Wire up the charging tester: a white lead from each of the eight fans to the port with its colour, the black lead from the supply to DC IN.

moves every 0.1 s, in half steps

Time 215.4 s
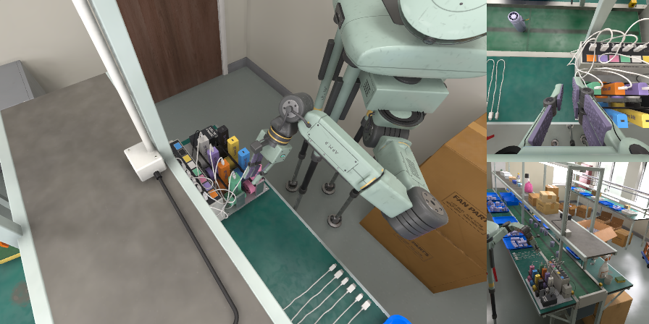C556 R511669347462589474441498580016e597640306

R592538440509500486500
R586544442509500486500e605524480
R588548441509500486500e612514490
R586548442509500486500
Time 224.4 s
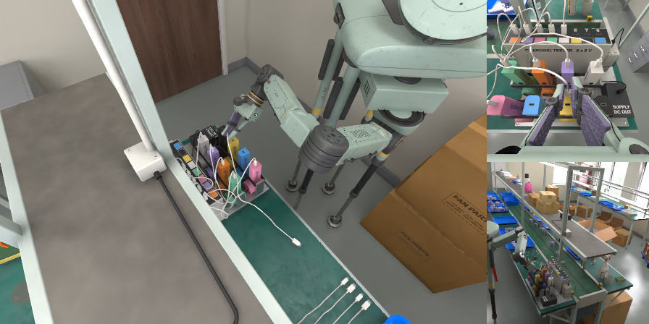C556 R488685405442570459442500581011e550630345

R514498509
R511502509498500501500
R506504505
hold
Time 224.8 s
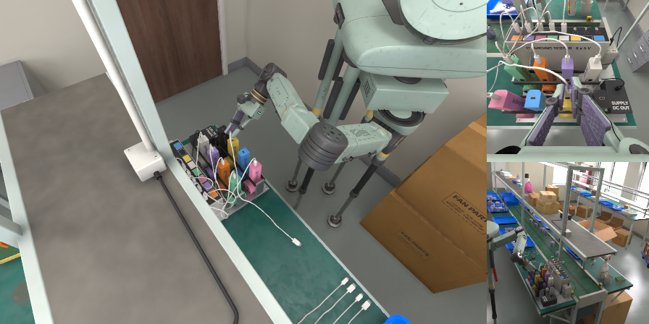C556 R491685407442569458442500581011e549630346

hold
hold
R504504502500498507500
R507510502499498513500
R504512502498498511500
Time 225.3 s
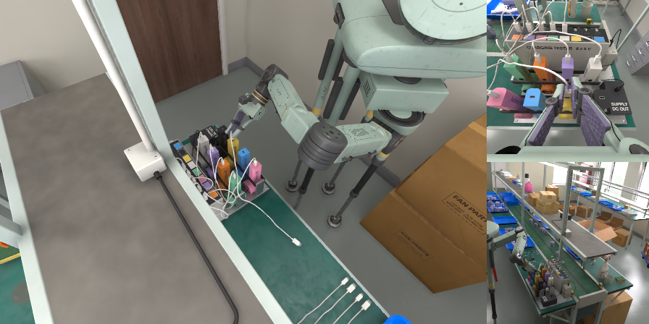C556 R491686407439567457441498581011e549630347

R501510502
R500510500
R499514498
hold
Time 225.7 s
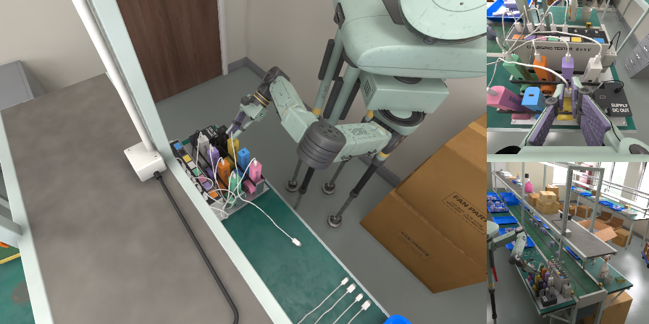C556 R492687408437565457441496580011e548630347

hold
hold
R499512498
R499516498
hold
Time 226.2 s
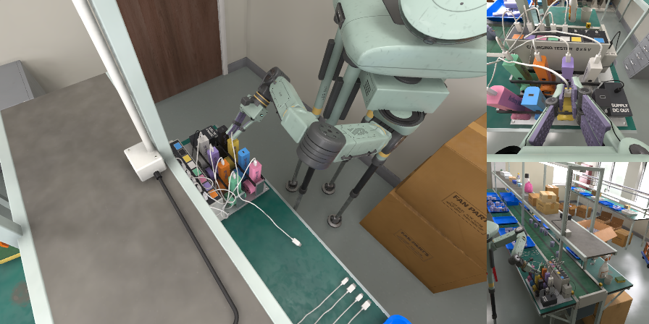C556 R492687408437564456441496580011e548630347

hold
R499520498
R499524498
R499530498
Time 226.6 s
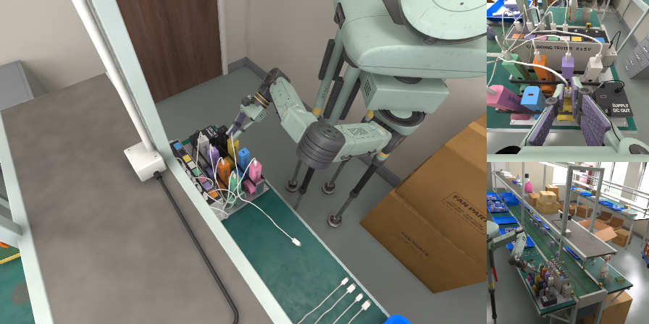C556 R492688408437564456441496580011e548631348

R499528498
R499530498
hold
hold
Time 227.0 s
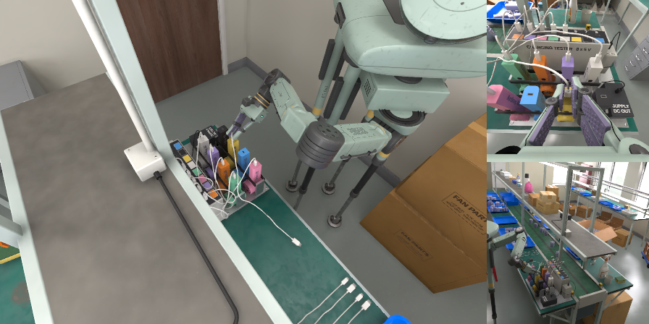C556 R492688408436563456441496580011e547631348

R499514498
R499502498
R499498498
hold
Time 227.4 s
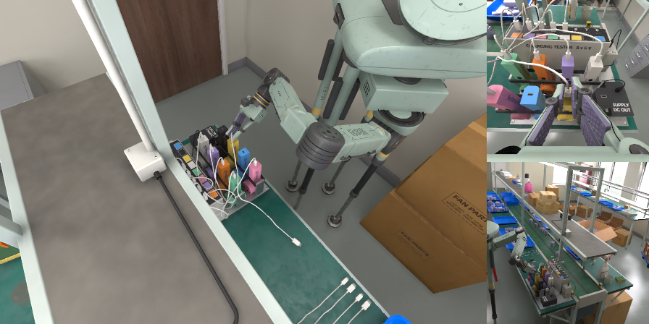C556 R491688408438565457441497580011e548631347

hold
R500500500
R498502501500500500510
R498504501
hold
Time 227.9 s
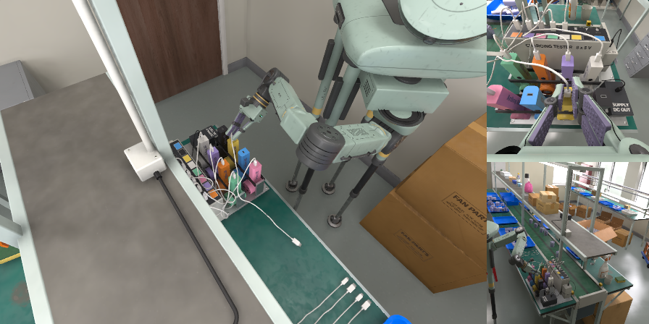C556 R491688408438565457441497580016e548631347

hold
hold
hold
R512488506
R523474515
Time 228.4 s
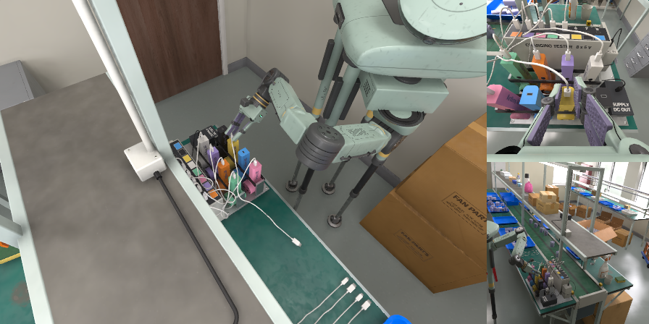C556 R492688408438566457441497580021e548631347

R534456520502504499500
R538444514502508496500
R542434496504514492500
R545434477505518489500
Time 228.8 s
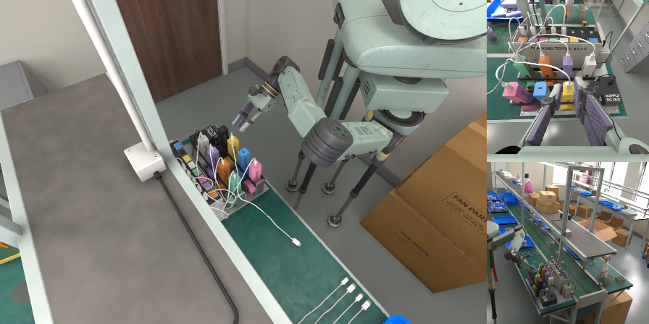C556 R500677411437568462445497584021e552626345

R548438450507524485500
R548450427507530482500e586528387
R550466409507532482500e597556379
R553482399506532481500e605574383
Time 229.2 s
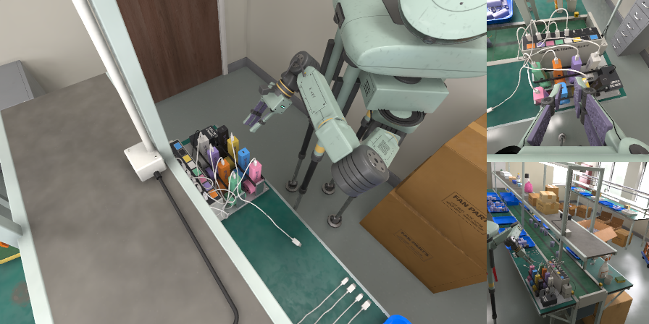C556 R510666397439576478463498593021e569630324

R553494397505530479500e612578398
R552504395505532479500e631562414
R552512395502532479500e631562432
R553520397502532479500e617576447
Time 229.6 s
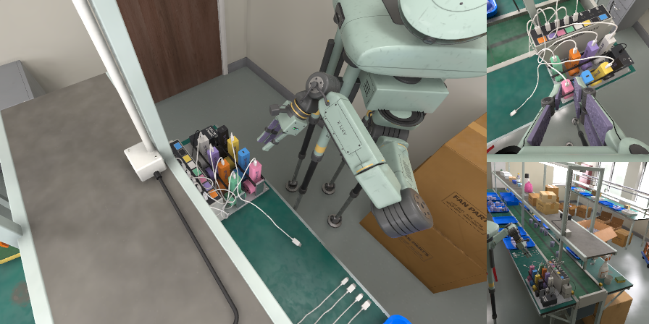C556 R521666376447585493484499599021e594644306

R551530401501532477500e593590461
R548542403499532478500e596568475
R547552406498532477500e600550484
R547560409496532478500e593546491
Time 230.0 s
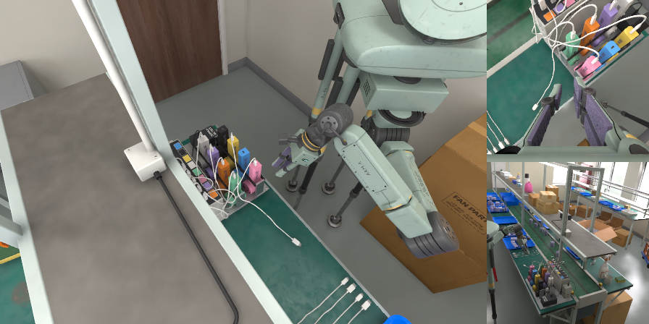C556 R531674356460592504508499600021e615659300

R543568416496532478500e583528499
R541574418493532478500e574518503
R542574422492532479500e566500506
R542580422492534479500e556508506
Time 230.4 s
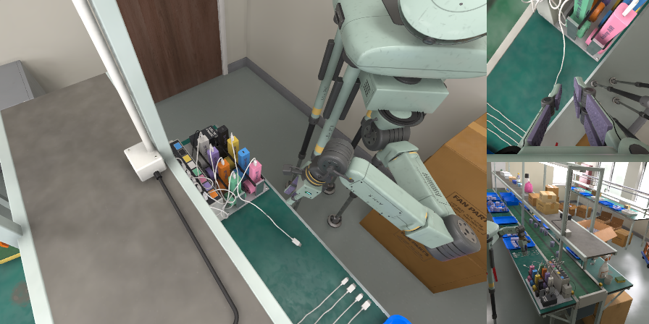C556 R540689339476597508530499595021e631664300

R540582423490532480500e545510507
R540584429489532481500e538498507
R534588435487532482500e529494506
R528588447488530484500
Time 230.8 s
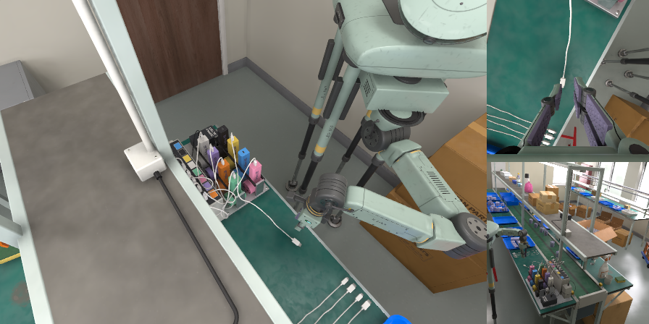C556 R548706324491599505551500586021e639665302

R522592462489526485500
R516582474492518489500
R506548488494510495500
R502518496
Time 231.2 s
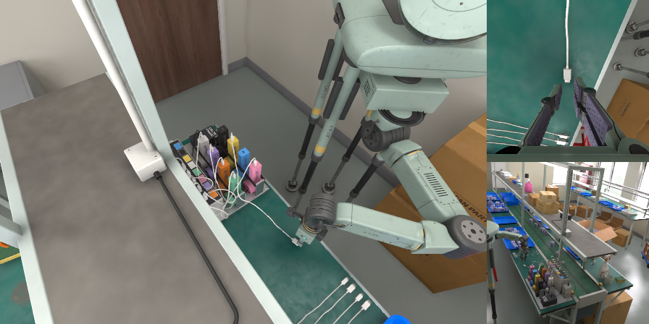C556 R551722318500600501563500578021e640669302

hold
hold
R485518511
R472536523
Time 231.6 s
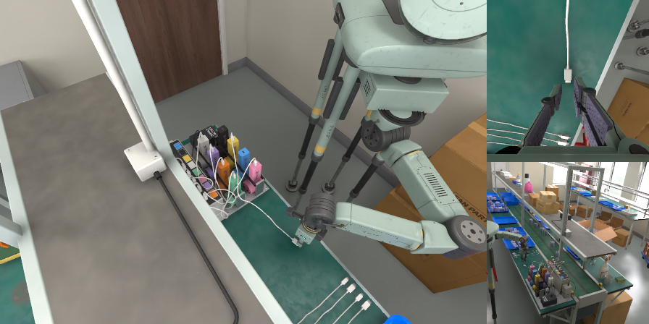C556 R550723319500600500563500578021e639669302

R472542523500498500500
R480536517
R489530508
R494524505
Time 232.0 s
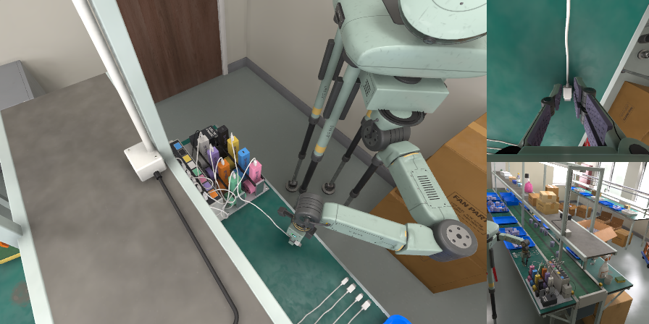C556 R546731323500600500562500578021e634673301

R498516501
R500512500
hold
hold
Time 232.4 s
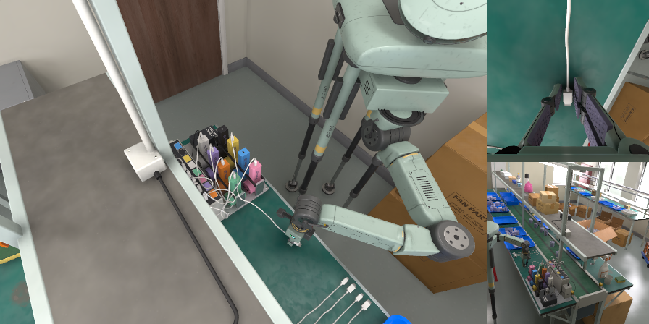C556 R546734323500600500562500578021e634674301

R500500500500500500479
hold
hold
hold
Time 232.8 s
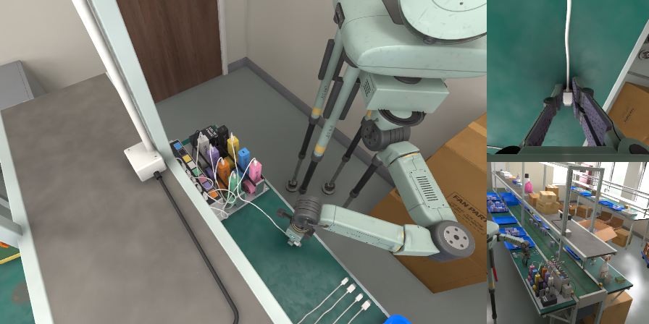C556 R546734323500600500562500578016e634674301

hold
hold
hold
hold
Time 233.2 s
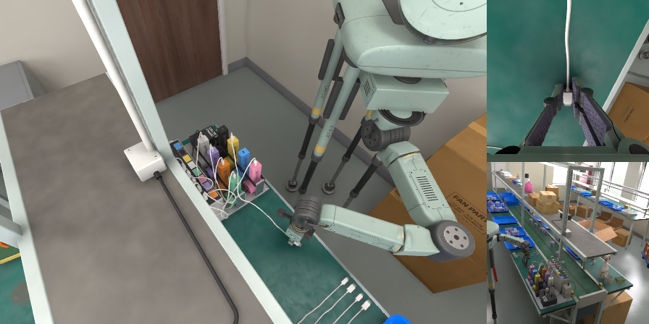C556 R546734323500600500562500578015e634674301

R496456501502496503500e497488500
R488410501504490505500e496472498
R478388501506484508500
R470390502507478510500
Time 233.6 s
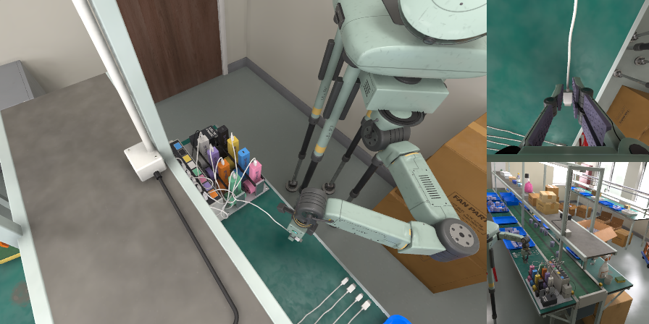C556 R543719323496600502557501582015e633670301

R461396504508476511500
R456396505509474513500
R451394504508474514500
R449396505506474515500
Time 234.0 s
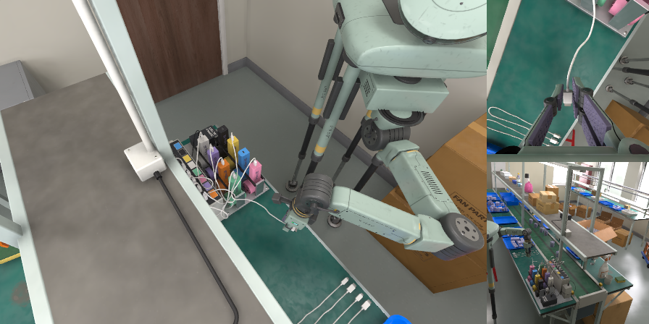C556 R535698324487599506542500591015e628661300

R448396506506474515500
R448404511506474515500
R443408517505474516500
R434414526503474518500e453456507
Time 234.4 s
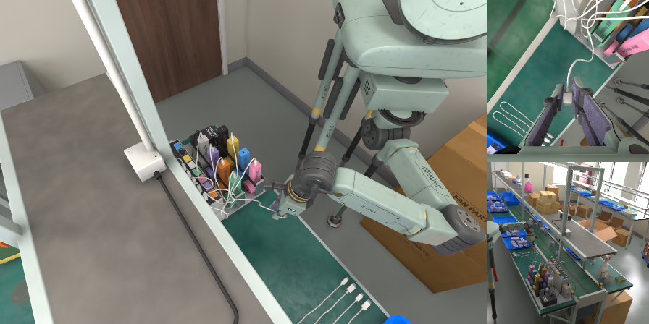C556 R524677326475597506524500597015e621650301

R424424536503472518500e443458510
R420440543502472516500
R416458554502474516500
R413474561500474517500
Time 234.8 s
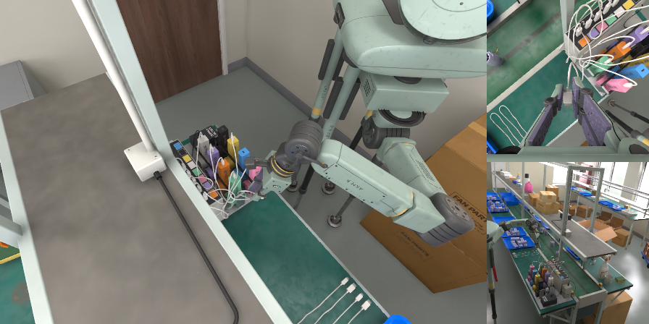C556 R508664335464593502505500600015e608641304

R411488565500474517500
R410496571499474518500
R412502572499474518500e424474531
R413504571497474517500e419482535
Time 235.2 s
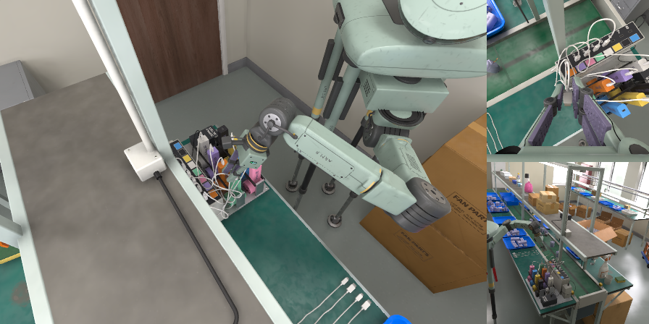C556 R489662349454588493486500599015e593634310

R415506570497474517500e404504538
R413508571495474516500e401506545
R415512570495476516500e404500555
R411512568495476516500e399512562
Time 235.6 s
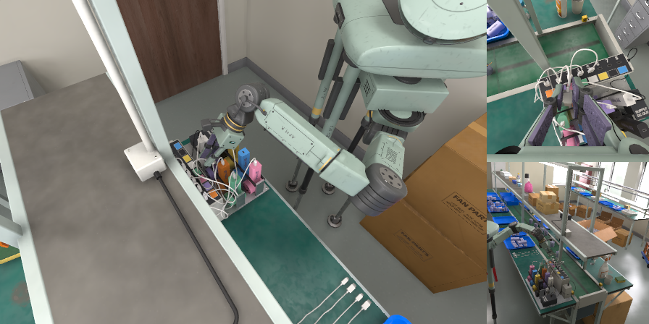C556 R471664363447583482468500595015e573633320

R408518557495474516500e402520566
R404526548492474516500e408516575
R404534531491474514500
R403540516492478513500
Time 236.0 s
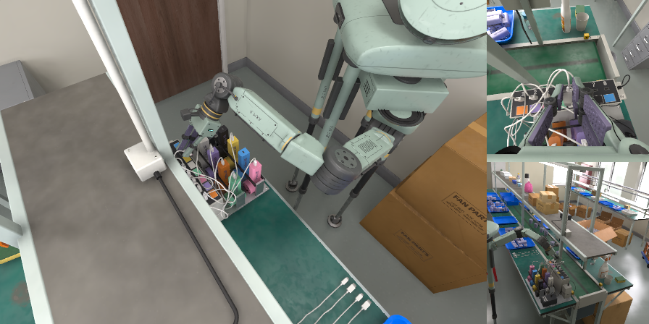C556 R452668374443576468451500587015e554636335

R408552500494482512500
R418562493494486509500
R436572490495492506500
R456568490
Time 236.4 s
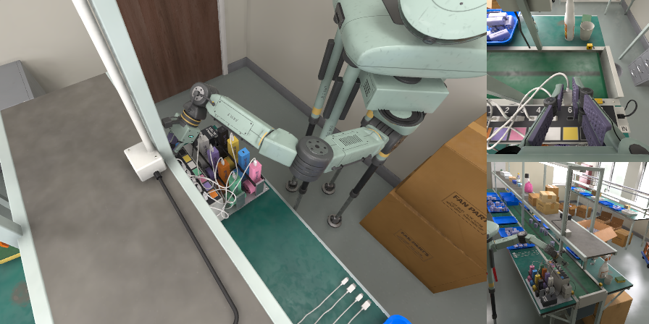C556 R435680374443571459442500581015e543643346

R479546491498500501500
R494522495
hold
hold
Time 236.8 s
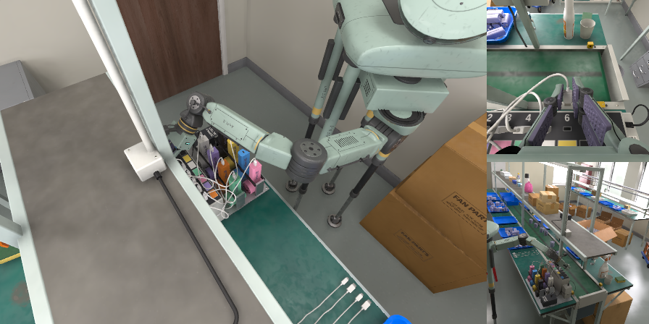C556 R432685373442570459442500581015e542646347

hold
hold
R502510503
R506518505
R511512509
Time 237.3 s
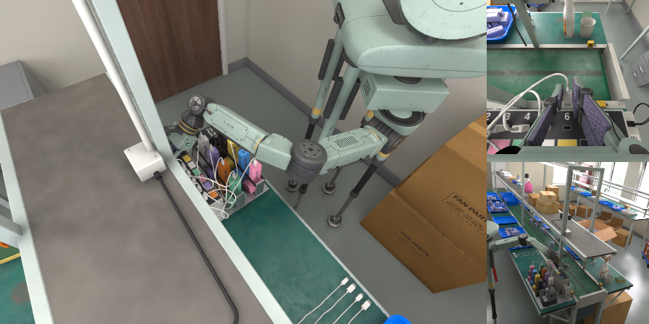C556 R433687373442570458442500581015e542647347

R518498511
R521490515
R523488518
R525482521
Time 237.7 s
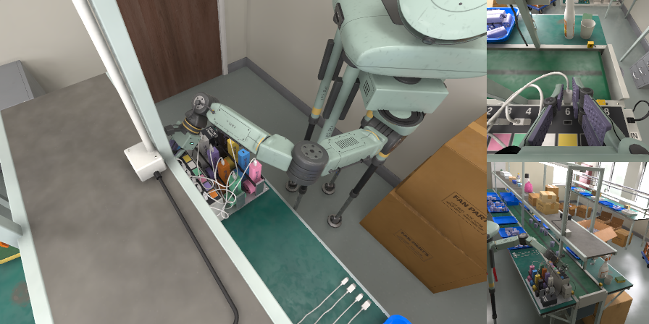C556 R435686374441569457441500581015e543646345

R527476523502502496500
R524480519
R524486519500500500500
R523496515
